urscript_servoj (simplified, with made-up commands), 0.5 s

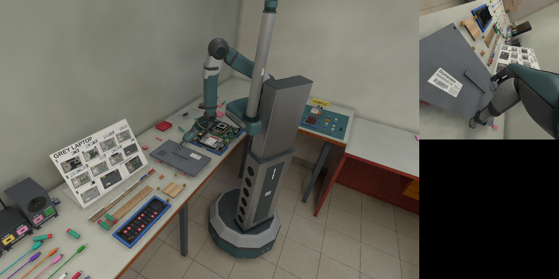R joints -76 50 133 -47 -37, 177 420 895, 40 11 -91, -25 97 0, 70, tips 15 -12 123, 15 103 125, 6 44 75. Torso joints 771. Base. Camera -832 880 1737, 69 -43 -58, -49 -87 5
servoj([-1.3185, 0.8659, 2.3282, -0.8129, -0.6530])
rq_move(68)
set_thumb([0.015, -0.012, 0.123])
set_index([0.015, 0.103, 0.125])
set_middle([0.006, 0.044, 0.075])
set_torso([0.771])
set_base([0.000, 0.000, 0.0000])

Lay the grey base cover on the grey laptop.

servoj([-1.3227, 0.8656, 2.3289, -0.8136, -0.6509])
rq_move(69)
set_index([0.016, 0.105, 0.124])
set_base([0.084, 0.008, 0.2106])
